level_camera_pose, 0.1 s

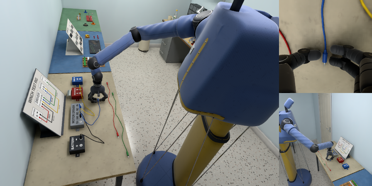R -213 1009 1048, -2 100 6, -98 0 -22, 17, tips 0 -21 158, 15 19 160, -15 19 160. Base. Camera 1017, 9 64 76, 99 -13 0
R447752512498600506402500478017t500500500i500500500m500500500 B500500500

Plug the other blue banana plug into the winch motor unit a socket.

R447754512498600506402500478019t500499500i500501500
